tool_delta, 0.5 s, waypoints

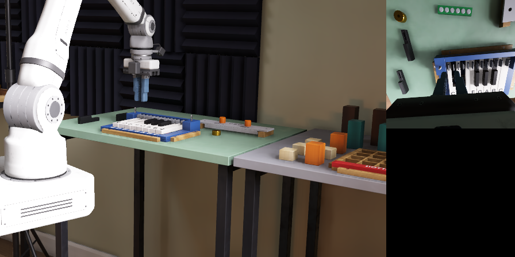R -160 244 1812, 0 100 0, 83 0 -56, 17. Base. Camera 1119, 0 18 98, 100 -3 0

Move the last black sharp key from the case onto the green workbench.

R461579517500500500500
